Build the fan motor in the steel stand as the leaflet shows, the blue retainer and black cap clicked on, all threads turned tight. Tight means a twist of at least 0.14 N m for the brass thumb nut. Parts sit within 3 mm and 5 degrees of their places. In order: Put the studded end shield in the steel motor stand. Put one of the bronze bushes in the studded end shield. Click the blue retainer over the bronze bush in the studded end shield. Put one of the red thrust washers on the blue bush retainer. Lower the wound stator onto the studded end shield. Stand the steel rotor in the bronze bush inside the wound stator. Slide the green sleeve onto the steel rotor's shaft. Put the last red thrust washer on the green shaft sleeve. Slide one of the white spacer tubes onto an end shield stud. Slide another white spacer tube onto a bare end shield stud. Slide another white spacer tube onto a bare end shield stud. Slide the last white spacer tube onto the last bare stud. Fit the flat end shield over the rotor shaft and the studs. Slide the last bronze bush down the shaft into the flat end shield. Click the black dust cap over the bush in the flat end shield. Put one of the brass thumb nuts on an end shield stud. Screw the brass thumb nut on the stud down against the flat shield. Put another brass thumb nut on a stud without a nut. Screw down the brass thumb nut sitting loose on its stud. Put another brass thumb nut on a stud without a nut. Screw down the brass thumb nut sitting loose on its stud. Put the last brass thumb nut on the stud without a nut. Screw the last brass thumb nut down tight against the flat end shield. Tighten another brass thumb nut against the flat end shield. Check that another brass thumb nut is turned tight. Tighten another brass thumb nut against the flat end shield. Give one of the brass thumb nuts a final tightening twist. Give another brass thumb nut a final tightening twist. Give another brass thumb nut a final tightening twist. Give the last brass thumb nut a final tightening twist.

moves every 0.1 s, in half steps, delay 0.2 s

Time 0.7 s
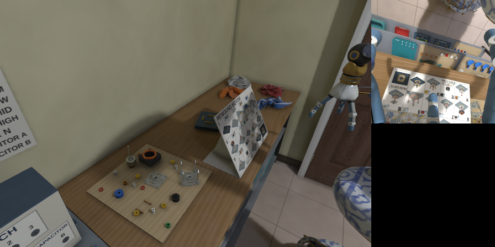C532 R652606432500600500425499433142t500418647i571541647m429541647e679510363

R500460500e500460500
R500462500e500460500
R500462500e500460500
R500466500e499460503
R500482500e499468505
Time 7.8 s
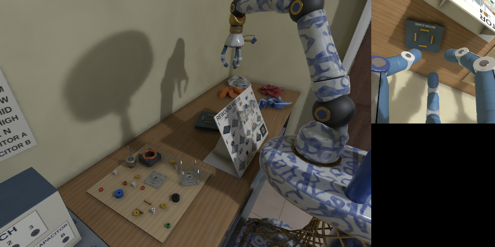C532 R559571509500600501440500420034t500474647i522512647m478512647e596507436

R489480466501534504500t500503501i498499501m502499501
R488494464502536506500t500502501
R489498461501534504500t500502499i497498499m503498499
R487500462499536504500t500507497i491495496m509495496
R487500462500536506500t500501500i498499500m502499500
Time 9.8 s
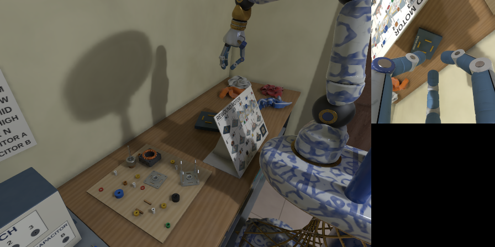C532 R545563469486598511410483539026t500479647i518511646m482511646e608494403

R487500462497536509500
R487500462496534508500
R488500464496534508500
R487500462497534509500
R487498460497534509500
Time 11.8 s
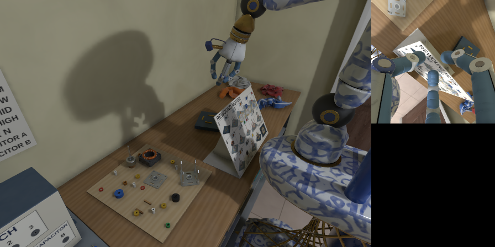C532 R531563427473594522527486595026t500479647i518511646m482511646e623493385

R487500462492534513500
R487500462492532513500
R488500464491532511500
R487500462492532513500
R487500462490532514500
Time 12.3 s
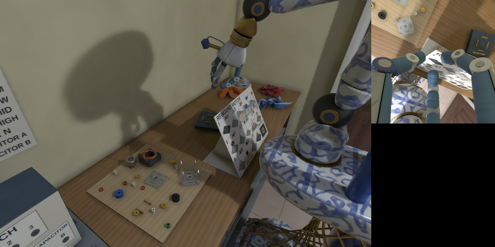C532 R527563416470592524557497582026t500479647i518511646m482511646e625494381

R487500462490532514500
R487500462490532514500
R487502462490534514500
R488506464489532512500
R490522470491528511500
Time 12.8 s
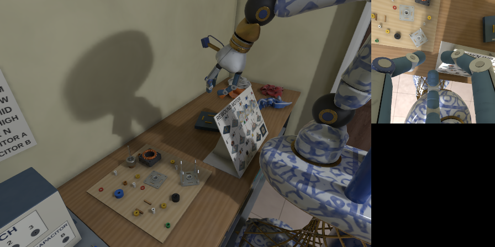C532 R524563407466590526577511563026t500479647i518511646m482511646e625494378

R492544475493524511500
R495572485496512506500
R496596495e470500493
R498606501e458504480
R500610500e450506477
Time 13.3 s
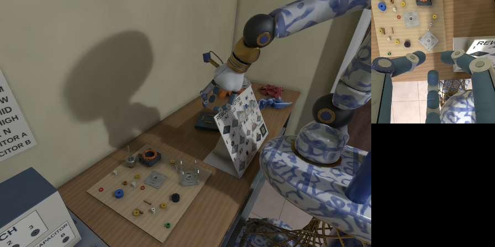C532 R521576399464589528588522541026t500479647i518511646m482511646e622494376

R502608499e442512465
R502608499e432520449
R500610500e423528446
R501608502e417534458
R501606502e413534478
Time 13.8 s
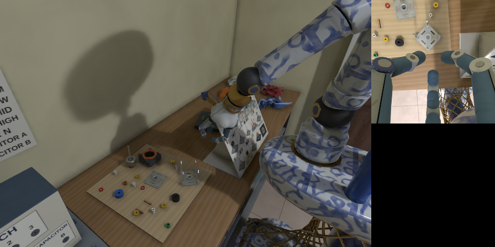C532 R521607399465589528589522541026t500479647i518511646m482511646e606498367

R501604502e407534499
R501594502
R501580502
R497558505
R494540506
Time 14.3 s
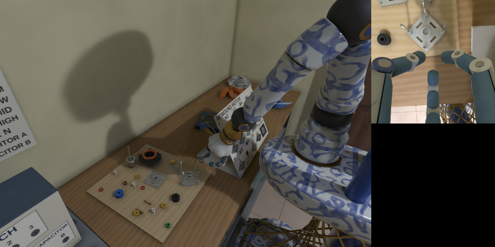C532 R521635399464589529589522541026t500479647i518511646m482511646e581508360

R495520504
hold
hold
R499480498
R498464494
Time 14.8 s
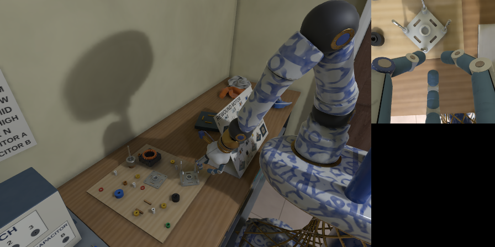C532 R520642400464589528588523541026t500479647i518511646m482511646e571513363

R495480485
R487506475500498500500
R484520484
R490524501
R496516506
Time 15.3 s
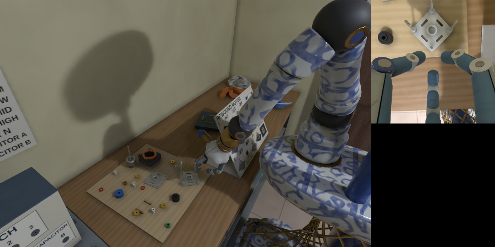C532 R518640396464589528588523542026t500479647i518511646m482511646e575512360

hold
hold
hold
R496508501
R492516503e484514497
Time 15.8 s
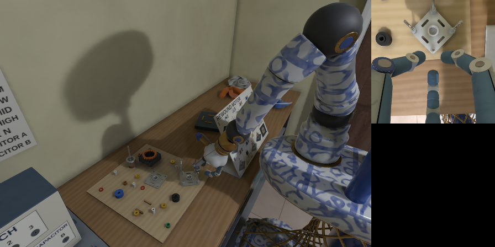C532 R517642397464589528588523542026t500479647i518511646m482511646e572514360

R491518505500502500500e483518493
R494516506e483518493
R493516504e484518491
R491518505e484520491
R494518506
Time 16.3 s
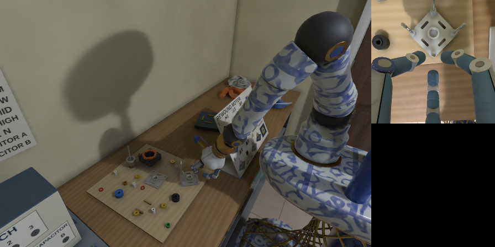C532 R515647398464589528588523541026t500479647i518511646m482511646e568518359

R496516508503500501500
R497510503
hold
hold
hold
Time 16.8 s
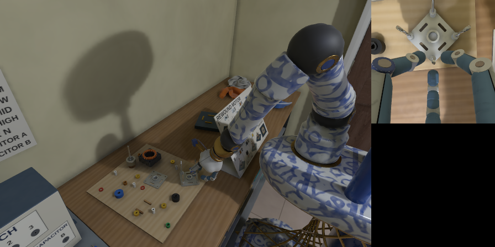C532 R514651399464588529588523541026t500479647i518511646m482511646e564523357

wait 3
R500498500
R506488498
R509480495
R511476494
R511476494
R508474493
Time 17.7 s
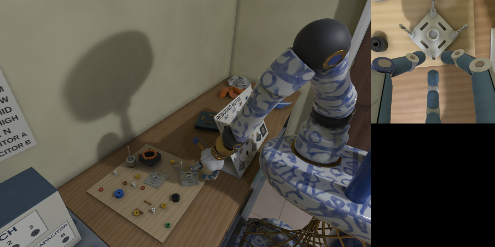C532 R515648398463588529588523542026t500479647i518511646m482511646e567520357

R508476493
R507488496
R502496499
hold
hold
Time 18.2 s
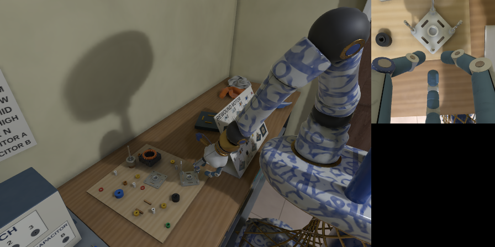C532 R517642396463588529588523542026t500479647i518511646m482511646e573516356

R496508501
R492516503
R491518505497500499500
R493518504
R494518506
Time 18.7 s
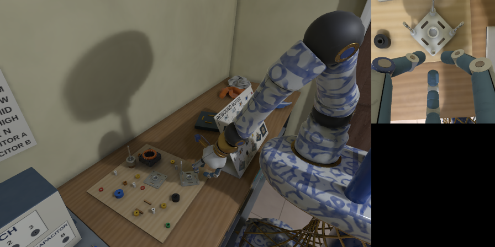C532 R516644397464588529588523541026t500479647i518511646m482511646e571517356

R493518504
R494518506501500502500
R494516506503500501500
R497510503
hold
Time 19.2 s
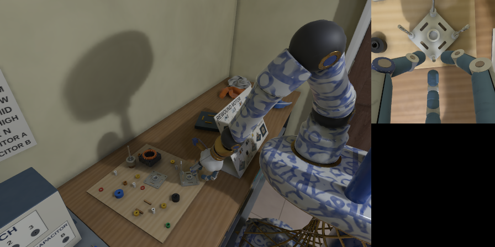C532 R514649399464589529588523541026t500479647i518511646m482511646e565521357

hold
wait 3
R500498500
R503488497
R509480495
R511476494
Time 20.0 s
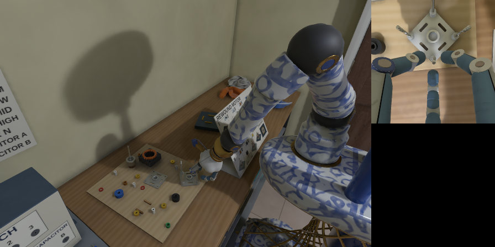C532 R514651399464588529588522541026t500479647i518511646m482511646e564523357

R510474492
R510474492
R508476493
R505488496
R502496499
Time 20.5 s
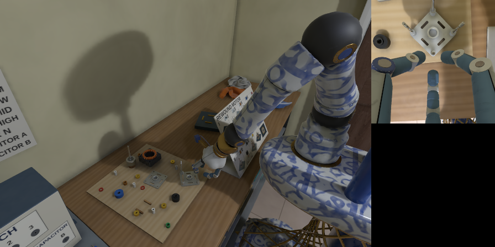C532 R516644397464588529588523542026t500479647i518511646m482511646e571517356

hold
hold
R497508503
R493516504498500501500
R493520504
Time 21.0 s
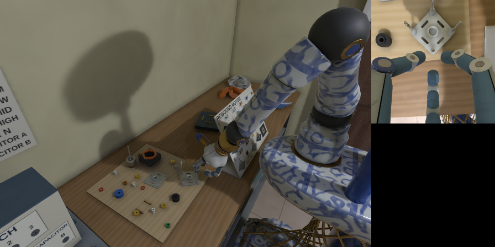C532 R517642397464588529588522541026t500479647i518511646m482511646e573516356

R493518504497500499500
R493518504
R492518507
R494518506501500502500
R494516506503500503500
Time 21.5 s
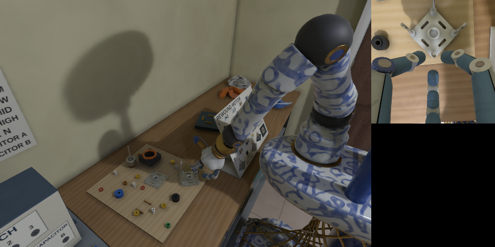C532 R515647398464589528588523541026t500479647i518511646m482511646e567519358

hold
hold
R500500500
hold
hold
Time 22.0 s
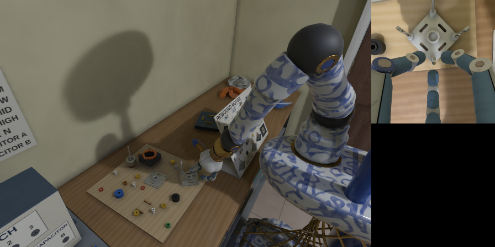C532 R514651399463588530588523541026t500479647i518511646m482511646e564523357

hold
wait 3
R502498499
R505488496
R509478495
R510476492
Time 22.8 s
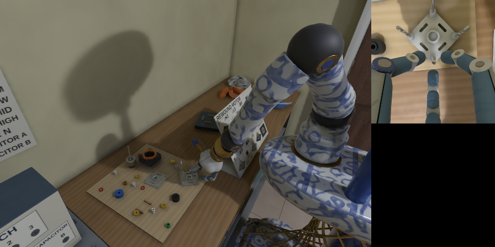C532 R514650399463588529588523541026t500479647i518511646m482511646e564523357

R510476492
R508476493
R508478493
R505486496
hold
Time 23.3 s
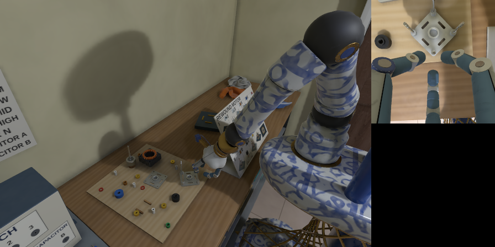C532 R516643397463588529588523541026t500479647i518511646m482511646e571517356

hold
R501500502
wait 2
R499508503499500498500
R497516505
R497520505497498499500
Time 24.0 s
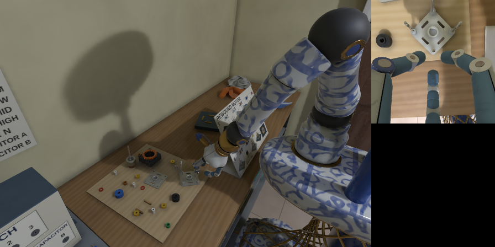C532 R517642397463588529588523541026t500479647i518511646m482511646e573516356

R497518505
R496518508
R494518506
R494518506
R496516506503500501500
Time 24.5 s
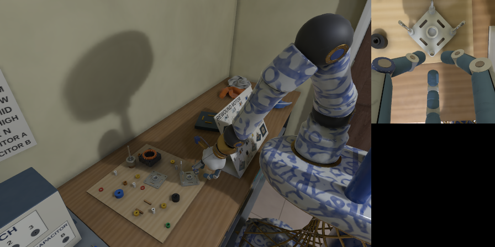C532 R516647398464589528588523542026t500479647i518511646m482511646e567519358

hold
hold
R501500502
hold
hold
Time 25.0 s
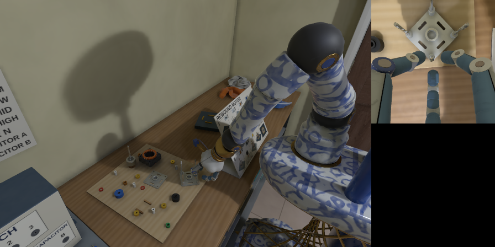C532 R515651399463588529588523542026t500479647i518511646m482511646e564522357

R500498500
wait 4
R502498499
R505490496
R506480494
R508476493
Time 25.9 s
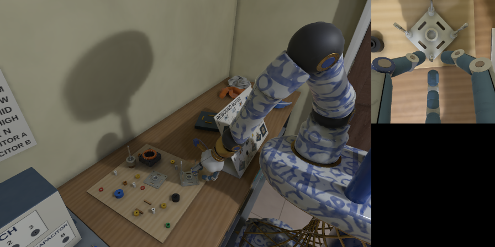C532 R515650399463588529588523542026t500479647i518511646m482511646e564522357

R508474493
R508474493
R508478491
R505488496
R501496497
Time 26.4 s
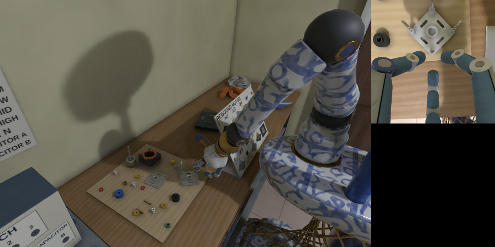C532 R517643397463588529588523542026t500479647i518511646m482511646e571517357

hold
hold
R495506504499502498500
R491514505
R489518506497500499500
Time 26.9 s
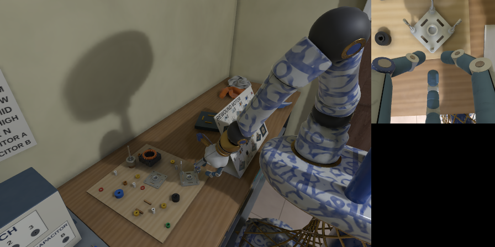C532 R518642396463588529588523542026t500479647i518511646m482511646e573516356

R489516506
R490518508
R492518507
R494518506501502502500
R496516506503502501500
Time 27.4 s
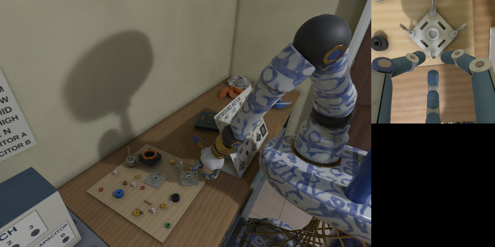C532 R515648398465589528588522541026t500479647i518511646m482511646e567519358

R497510503
hold
hold
hold
hold
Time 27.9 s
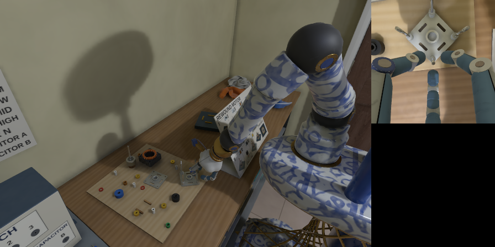C532 R514651399464589530589522540026t500479647i518511646m482511646e564522357

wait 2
R502498499
R505488496
R508480493
R509476491
R508476493
R508476493
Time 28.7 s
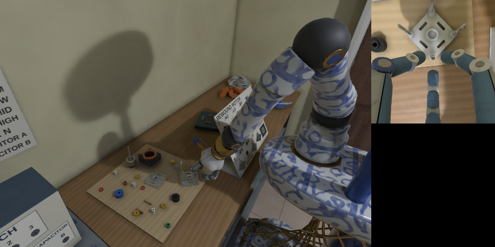C532 R515648398464589530589522541026t500479647i518511646m482511646e566520357

R508478491
R505486496
hold
R500500500
hold
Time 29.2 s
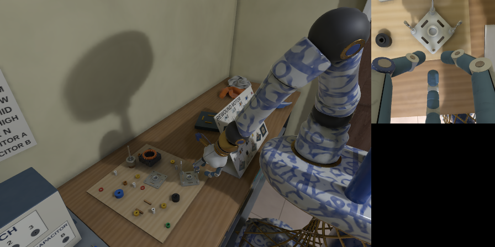C532 R517642396464589530589522541026t500479647i518511646m482511646e573516356

hold
R497508503498498501500
R494516506
R494518506
R493518504498498501500
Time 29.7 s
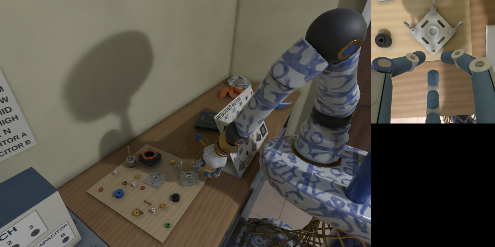C532 R517644397464589529588523541026t500479647i518511646m482511646e572516357

R493518504
R494516506e482516497
R495512504500500500500e489514491
R499508503e494510494
R499504503e497506497
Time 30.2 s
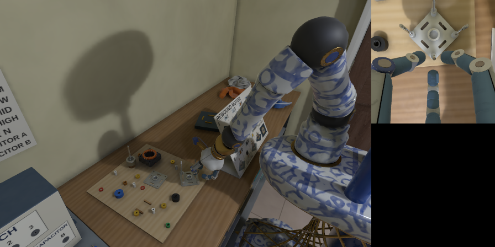C532 R515649398464589528588523542026t500479647i518511646m482511646e566520358

Re499502498
R500500500500500500500
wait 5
R502498499
R503490497
R507482496
R509480495
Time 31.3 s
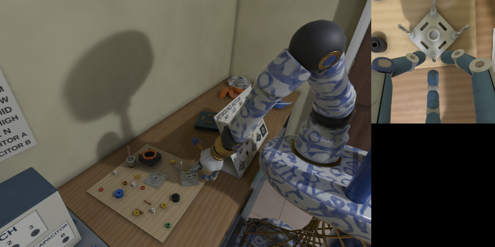C532 R514649398464589528588523541026t500479647i518511646m482511646e565521357

R508480493
R508478493
R507480496
R505488496
hold
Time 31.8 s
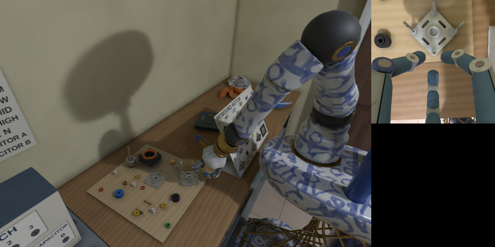C532 R517644397463589528588523542026t500479647i518511646m482511646e571517357

R500500500
hold
hold
hold
R503484501t500496500i503502500m497502500
R506466500
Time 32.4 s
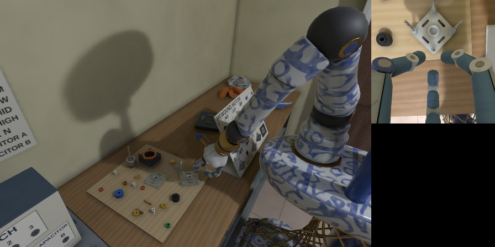C532 R517643396464589528588523541026t500479647i518511646m482511646e572515357

R513450500
R515438499
R515434501e569470492
R513436500e570480481
R511442496e563482485
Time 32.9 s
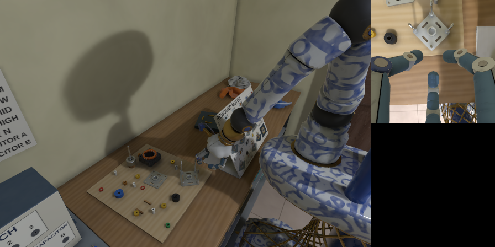C532 R520630397464589528588523542033t500475647i521512646m479512646e582508360

R510456499e546488491
R504476501e525496494
Re509502495
hold
hold
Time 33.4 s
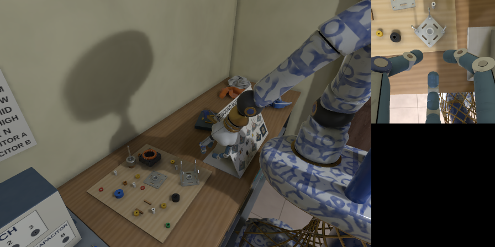C532 R522619396464589528588523542033t500475647i521512646m479512646e596503358

hold
R498496501
R498488501499502503500
R496478501495504504500
R489464497491500505500
R477450489492494507500
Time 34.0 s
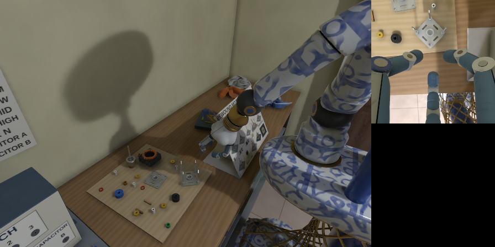C532 R522618396463589528588524541033t500475647i521512646m479512646e597503357

R468436481493486511500
R463426477491482511500
R463422478489478512500
R465424484489476510500
R467430490487476506500
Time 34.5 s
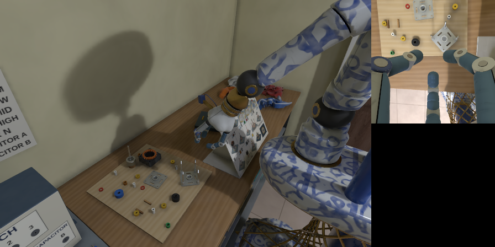C532 R516605393456588519583533544033t500475647i521512646m479512646e606498367

R468444498489476504500
R471462508489476499500e491492585
R473484515490476495500e473496591
R475510521492476490500e456504584
R477534525495476485500e441512570
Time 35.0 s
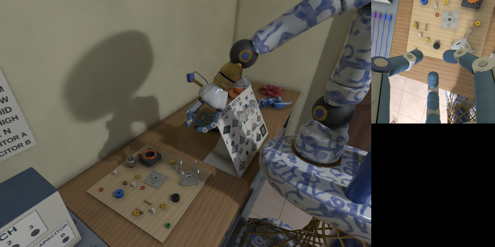C532 R506585389449586496569543559033t500475647i521512646m479512646e610493389

R481554525498476482500e430520555
R485570526504476480500e423524536
R491578524509476478500e420528520
R497582524511478477500e422532507
R502580525513478477500e426532493
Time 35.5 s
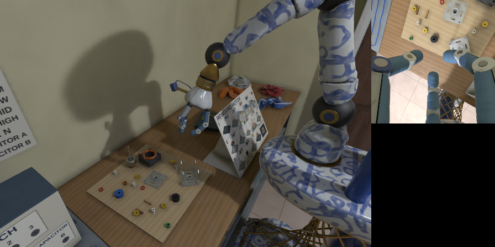C532 R501597396466592483559535573033t500475647i521512646m479512646e593497407

R506572525516478478500e433530482
R508564523518480479500e441530475
R508554523517484482500e451528474
R506542519515486487500e461522473
R505528515511488490500e473516477
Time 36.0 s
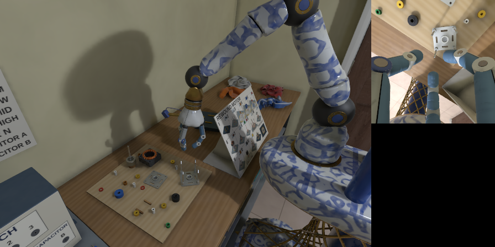C532 R502617402488599489548515586033t500475647i521512646m479512646e573506405

R506518511508492493500e482512483
R502510506505496496500e491506491
hold
hold
R501510497
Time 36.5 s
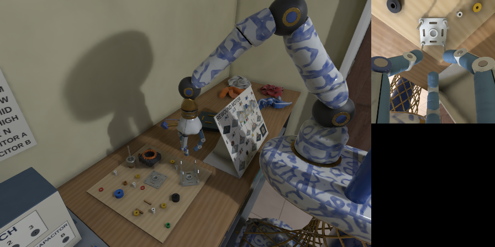C532 R504626407500600499539501592033t500475647i521512646m479512646e565511400

R501524497
R501546497501500502500
R501562497
R500554500
R500540500
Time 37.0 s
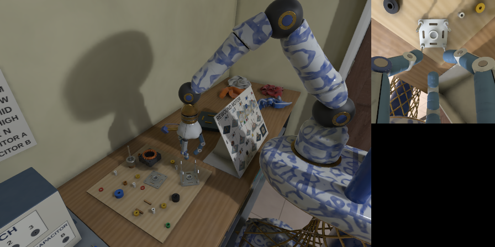C532 R504632406500600500539500592033t500475647i521512646m479512646e562513400

R500522500
hold
hold
hold
R503516501
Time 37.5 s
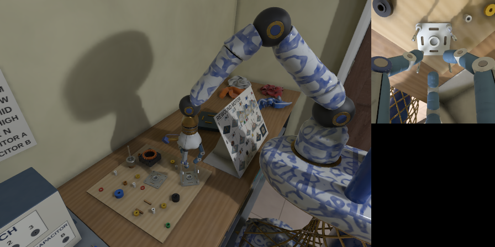C532 R504642406500600500539500592033t500475647i521512646m479512646e558518400

R503532501
R501538502
R500538500
R500540500
R500542500
